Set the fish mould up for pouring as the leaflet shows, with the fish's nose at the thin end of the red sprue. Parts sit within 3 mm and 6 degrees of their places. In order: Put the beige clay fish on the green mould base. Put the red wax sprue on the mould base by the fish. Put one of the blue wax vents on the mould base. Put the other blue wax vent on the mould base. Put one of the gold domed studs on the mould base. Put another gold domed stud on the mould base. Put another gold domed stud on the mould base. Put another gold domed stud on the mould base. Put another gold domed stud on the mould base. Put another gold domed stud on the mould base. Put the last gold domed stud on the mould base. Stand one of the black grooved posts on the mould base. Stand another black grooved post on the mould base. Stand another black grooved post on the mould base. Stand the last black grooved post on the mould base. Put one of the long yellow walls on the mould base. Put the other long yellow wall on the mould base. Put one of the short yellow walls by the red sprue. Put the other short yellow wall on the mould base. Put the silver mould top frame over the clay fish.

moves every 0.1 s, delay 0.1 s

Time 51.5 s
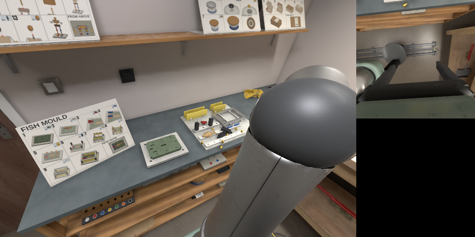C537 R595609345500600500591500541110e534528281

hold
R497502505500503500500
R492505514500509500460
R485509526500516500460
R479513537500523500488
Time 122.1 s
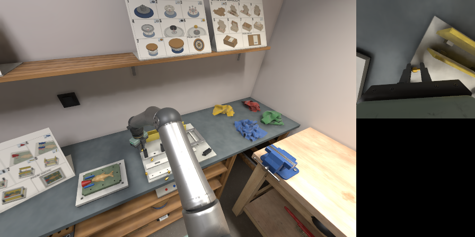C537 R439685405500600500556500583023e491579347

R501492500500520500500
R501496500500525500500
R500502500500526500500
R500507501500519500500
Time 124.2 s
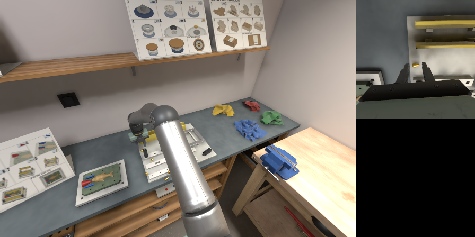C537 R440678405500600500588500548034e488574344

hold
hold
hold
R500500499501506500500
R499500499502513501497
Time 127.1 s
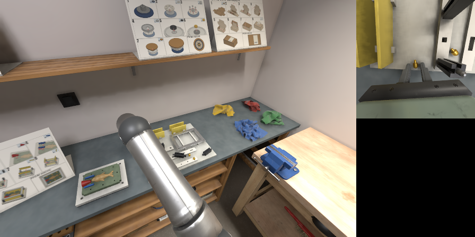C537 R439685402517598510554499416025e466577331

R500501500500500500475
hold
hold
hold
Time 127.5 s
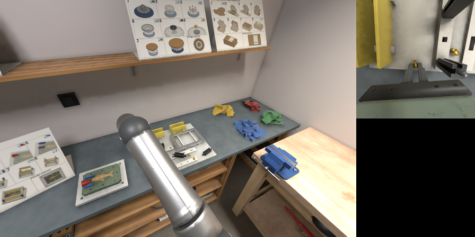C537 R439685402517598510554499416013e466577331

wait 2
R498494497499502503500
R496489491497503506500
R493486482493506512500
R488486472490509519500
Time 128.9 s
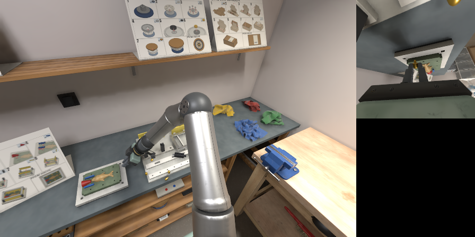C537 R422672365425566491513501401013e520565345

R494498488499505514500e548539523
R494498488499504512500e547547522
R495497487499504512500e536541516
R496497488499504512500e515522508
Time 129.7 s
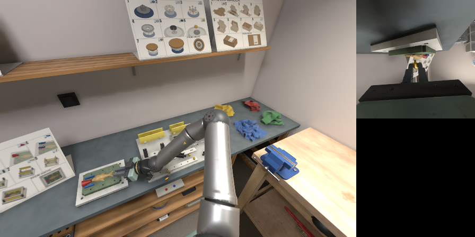C537 R416671351403525505495500400012e534590358

R496504488500505512500
R498502494500502506500
R500501498
hold
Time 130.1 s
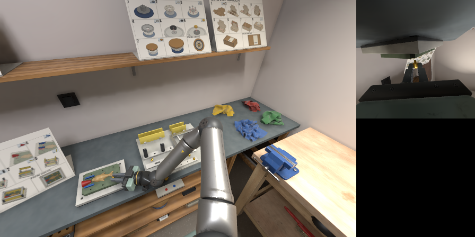C537 R415672348401514510490500401013e533599360

hold
R501503500
R501505500
R501507499
R501508499
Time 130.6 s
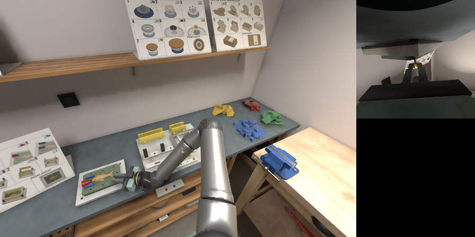C537 R415673348401514510490500400013e533600360

R501507500
R500507501
R500508501
hold
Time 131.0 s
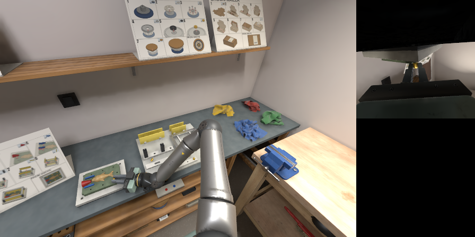C537 R415674348401512510490500400013e533602361

hold
R500505501
R500501501
R500498500
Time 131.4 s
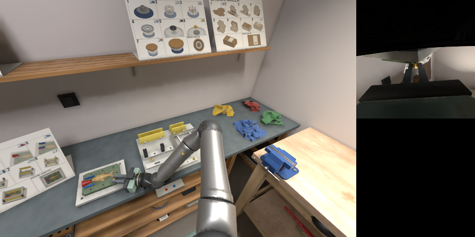C537 R415674348401512510490500400013e533602361

R500495500
R500494500
hold
hold
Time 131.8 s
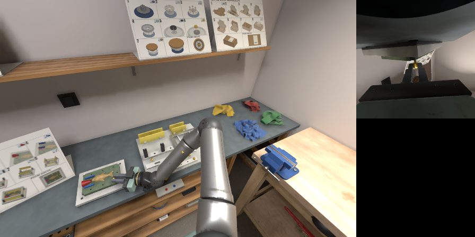C537 R416673348401514510490500400013e533599360

hold
R500502500500500501500
R500504501500500502500
R500506501
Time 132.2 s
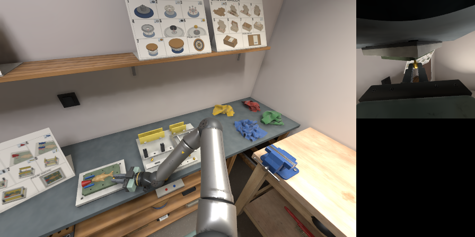C537 R416673348401512510490500400013e533601361

R500507500
R499506500e500509501
R499508500
hold
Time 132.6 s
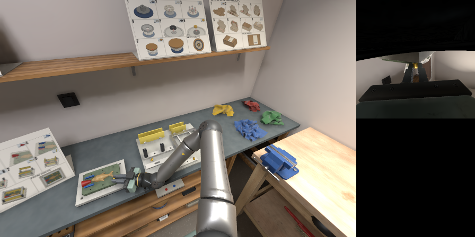C537 R415674348401510510490500400013e533603361

hold
hold
hold
R500500500500500500510
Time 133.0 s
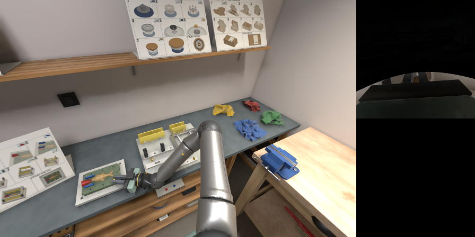C537 R415676348401512510490500400013e533604361

R500500500500500500508
hold
hold
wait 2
R500494500500499500500
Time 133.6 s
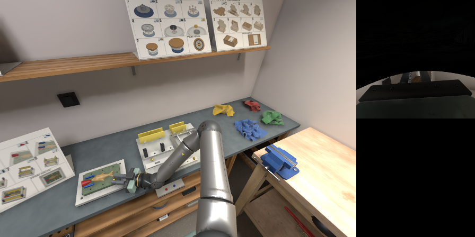C537 R415676348401512510490500400021e533604361

R500488500500497500507
R502484499500490498500
R504485499500483495500
R506491501501479494500e494465491
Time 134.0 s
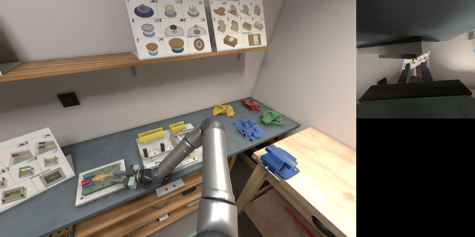C537 R416670348401515495505500400028e537596359

R507497501502476493500e466456489
R508498499502472492500e455458487
R511498500503467492500e452471488
R514500501505463491500
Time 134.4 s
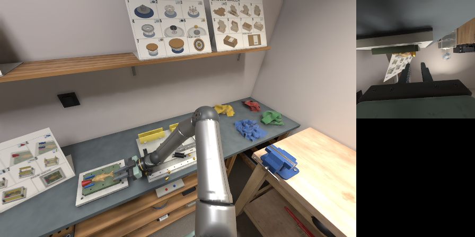C537 R419669348411525462539501408028e525582355

R516501501506461490500
R517500502507461491500
R518500504509461493500
R518500505509461495500
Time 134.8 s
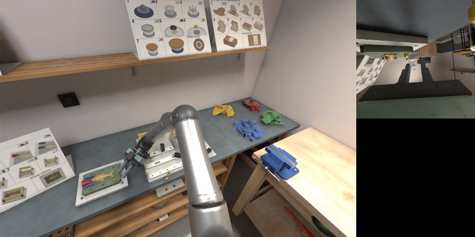C537 R428668350456543422587500451028e502580351

R518499506509461497500
R517499508510461498500
R517499509510461500500
R517500510510461501500
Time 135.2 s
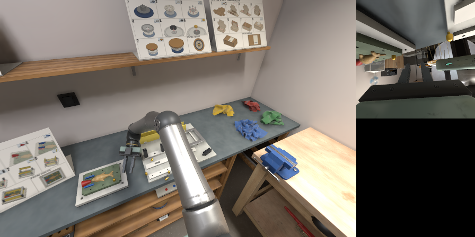C537 R436668353506557418600500507028e487585349

R517500511510461502500
R515499512509460504500
R514498513508460506500
R513498514508461507500
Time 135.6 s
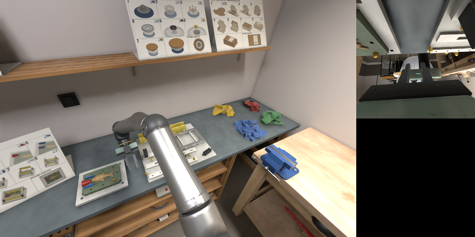C537 R443668359544570443579500562028e478582343

R512499514507461508500
R511499514505461508500
R510498514504461509500e510473488
R509498514503461510500e517471489
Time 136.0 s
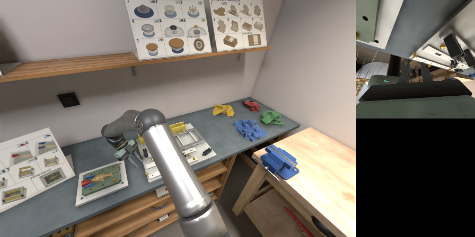C537 R447667365557579476538500592028e478575338

R508498514502462511500
R507498514500462511500
R506498513498462510500
R506498512497462510500
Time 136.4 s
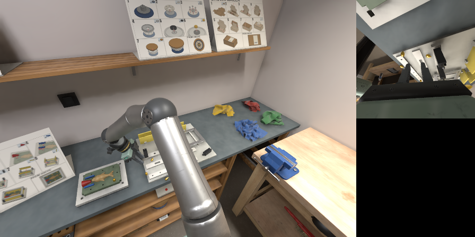C537 R451666372544589512472501596028e489559332

R505498512496462510500
R505497511494462509500
R505498510493463507500e537490502
R506498508492463507500
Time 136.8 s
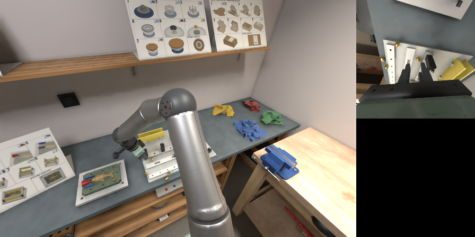C537 R453665377521595524424501565028e504553331

R507498508491462506500
R506499508490462504500
R507503507489462502500
R508508507489463501500
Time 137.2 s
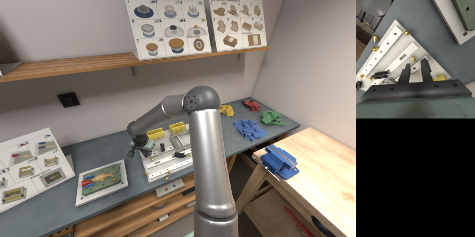C537 R456665380504598517402501519028e516553334

R508517506490464500500
R507523505491468499500e520532525
R506523504494476499500e513529521
R504518502496485499500
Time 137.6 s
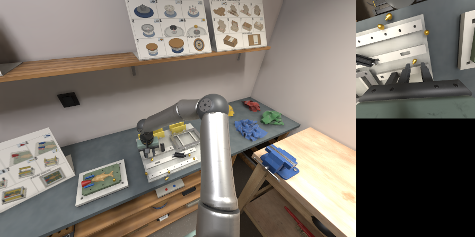C537 R460674382499600502406500465028e529567346

R502510501498493500500
hold
hold
hold
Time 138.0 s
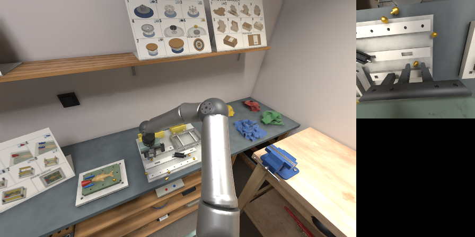C537 R460676383499600500409499459028e529570348

R500506500500500499500
R500513500
R499517500
R500517499
